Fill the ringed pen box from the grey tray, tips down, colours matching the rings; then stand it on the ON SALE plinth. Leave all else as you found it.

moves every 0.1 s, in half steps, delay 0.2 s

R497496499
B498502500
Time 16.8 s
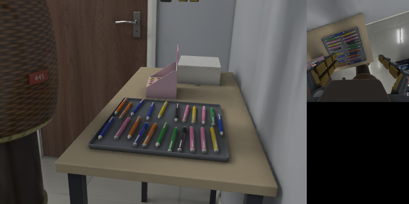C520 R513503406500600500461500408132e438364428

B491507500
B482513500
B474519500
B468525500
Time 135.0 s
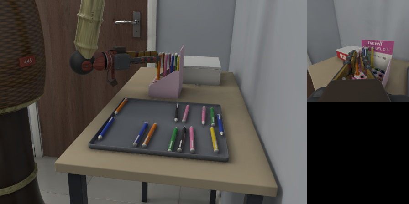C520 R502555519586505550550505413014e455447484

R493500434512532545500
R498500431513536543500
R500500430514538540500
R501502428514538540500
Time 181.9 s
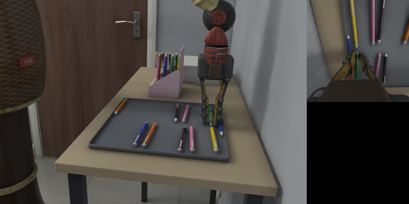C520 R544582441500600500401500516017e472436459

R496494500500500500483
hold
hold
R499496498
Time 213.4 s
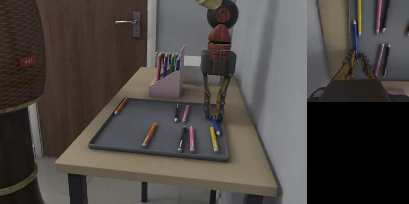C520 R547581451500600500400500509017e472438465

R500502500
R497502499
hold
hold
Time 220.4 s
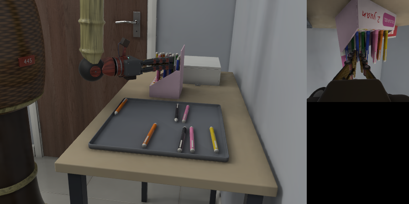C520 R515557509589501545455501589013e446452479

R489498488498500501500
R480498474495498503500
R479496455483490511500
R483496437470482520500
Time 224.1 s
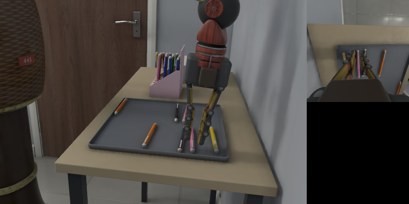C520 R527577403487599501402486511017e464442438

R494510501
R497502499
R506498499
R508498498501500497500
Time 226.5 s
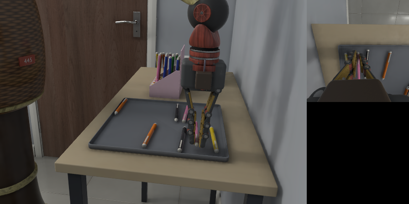C520 R528574403500600500401500511010e460429438

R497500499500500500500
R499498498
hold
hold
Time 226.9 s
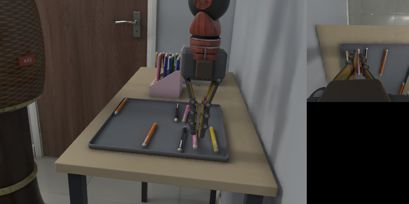C520 R528572403500600500401500511000e460429438

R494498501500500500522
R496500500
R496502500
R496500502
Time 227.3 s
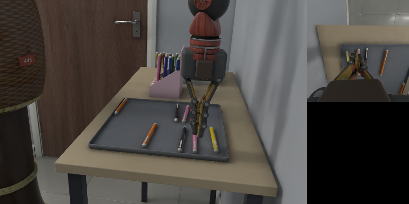C520 R528572403500600500401500511000e460429438

R495500503502502499500
hold
R497498499
hold
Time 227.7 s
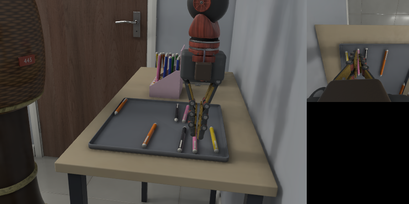C520 R527573403500600500401500512011e460429437

hold
hold
R498512496498500501496
R499528494498502501500
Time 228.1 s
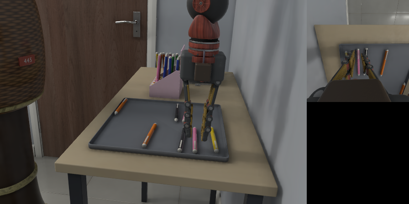C520 R527573403500600500401500512022e460429437

R498534496
R499524498
R496518502499500498500
R496512502
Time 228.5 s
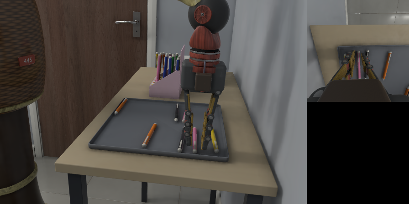C520 R528579402499600500401499513019e461435437

hold
R497500499
R497498499500500500482
hold
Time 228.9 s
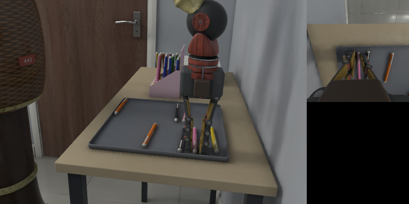C520 R528581402500600499401500513018e461437437

hold
hold
hold
hold
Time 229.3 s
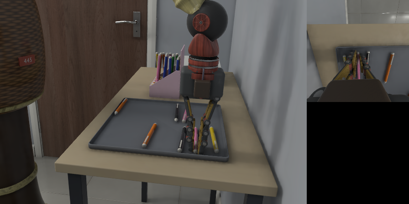C520 R528582402500600499401500513009e461437437

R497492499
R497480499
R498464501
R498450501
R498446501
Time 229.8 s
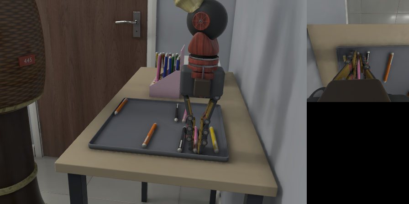C520 R527579402500600499401500513009e461434437

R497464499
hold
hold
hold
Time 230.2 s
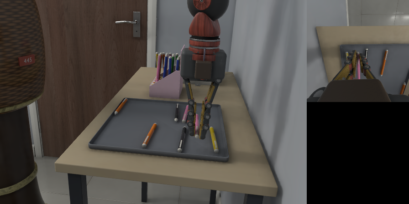C520 R527571402500600499401500513010e460429437

R496488513499498498500
R489478531498494496500
R481466555494486489500
R477458573493478481500
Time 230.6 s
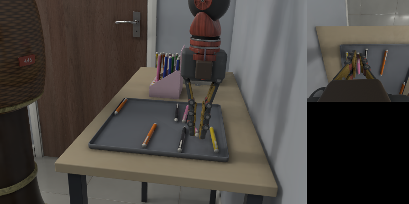C520 R527571404501600499401501512009e459425439

R475456583489470474500
R473458582485466472500
R474464581483464471500
R475466578483464471500
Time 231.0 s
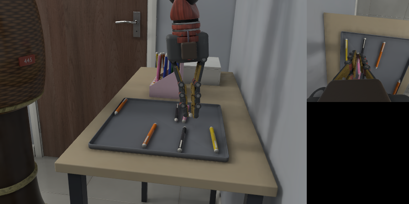C520 R523563419517598493402516493009e452407450

R476468575483466473500
R477470573482468473500
R480470578482468473500
R477470582481466472500
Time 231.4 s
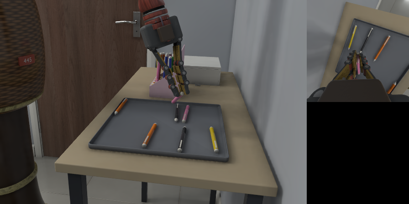C520 R518556435540591487412533465009e446398460

R478468584480464470500
R477470582479464468500
R480472578479464468500
R481474575481462467500
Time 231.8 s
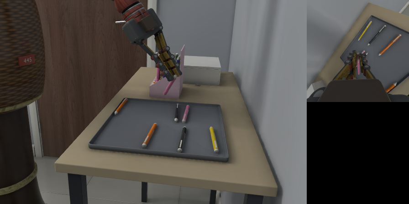C520 R513549453561578486432542440009e441395470

R483476572481462467500
R485476571480460465500
R486478568480460465500
R485478566482462464500
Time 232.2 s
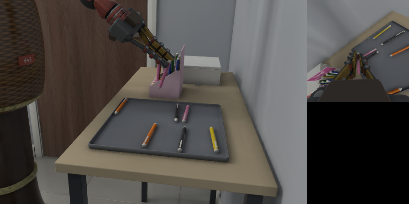C520 R510544469580560493462543418009e440400475

R487478565481464463500
R490480564482466460500
R495482559482466457500
R495484556481468456500
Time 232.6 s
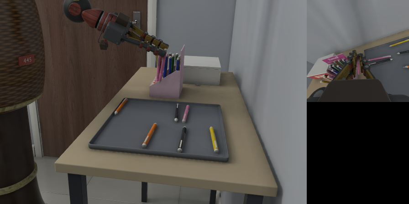C520 R507539483592537509495534406009e442411477

R497484551483470455500
R500486547485472454500
R510496545485474458500
R521508541484478465500
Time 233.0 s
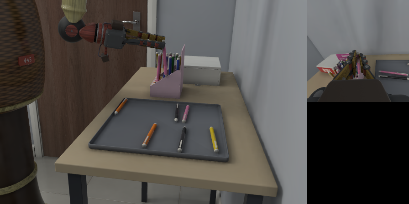C520 R506536494596509526524517404009e445428476

R519522528487486480500
R511530512
R503524501500498500500
R499510498
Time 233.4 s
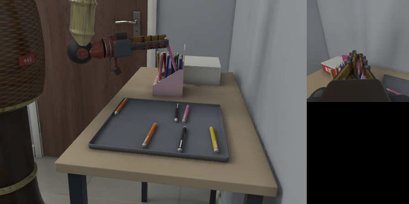C520 R510539502592492538538501407009e447441476

R499502498
Re476502501
Re479504502
hold
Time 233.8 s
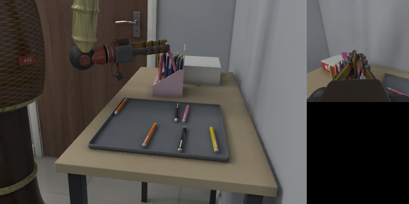C520 R511542502592493538538502408009e447443475

hold
hold
hold
hold
